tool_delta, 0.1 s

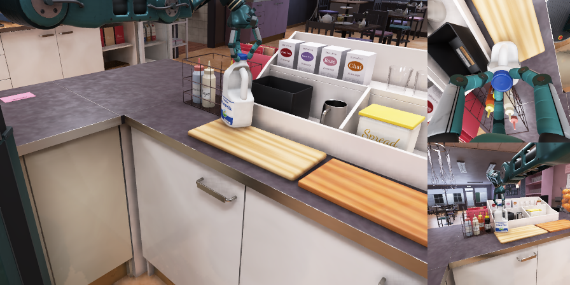R 104 265 1202, 8 100 -1, -98 8 20, 33, tips 0 -20 150, 26 15 152, -21 12 151. Camera 1430, 1 44 90, 100 -2 0

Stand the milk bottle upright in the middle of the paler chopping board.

R508507496501500500485t500528482i456476468m540481470
